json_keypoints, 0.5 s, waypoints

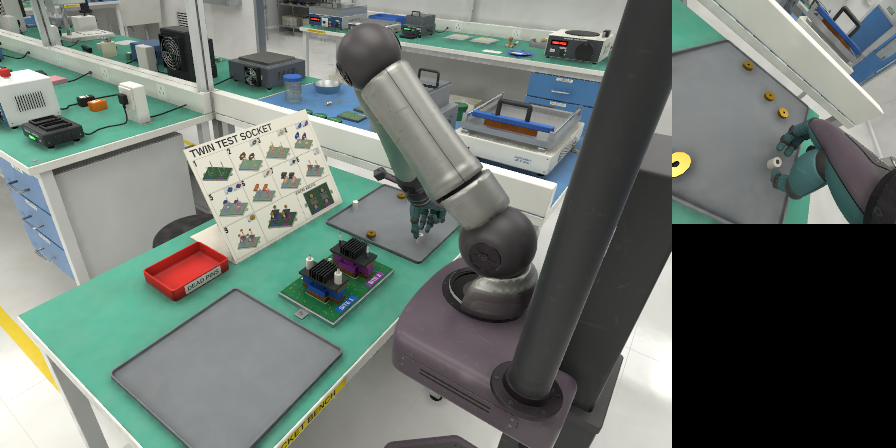R 339 -314 44, 0 0 -100, 0 -100 0, 30, tips 15 25 124, 24 69 125, 6 69 126, -10 40 66, -21 39 60. Base. Camera -96 616 680, 52 -67 -53, -79 -62 1
{"arm": {"points": [338.9, -313.5, 163.6, 339.0, -288.7, 43.6, 338.9, -338.3, 43.6], "thumb": [14.7, 24.7, 123.8], "index": [24.1, 69.5, 125.4], "middle": [6.0, 69.2, 125.6], "ring": [-10.2, 40.0, 65.7], "little": [-21.3, 38.7, 59.6]}, "base": [0.0, 0.0, 0.000]}

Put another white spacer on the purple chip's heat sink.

{"arm": {"points": [338.9, -313.6, 146.0, 339.2, -288.8, 26.0, 339.1, -338.6, 26.1], "thumb": [14.8, 24.7, 123.8], "index": [24.1, 69.8, 125.3], "middle": [6.0, 69.1, 125.7], "ring": [-10.3, 39.9, 65.7], "little": [-21.0, 38.7, 59.8]}}
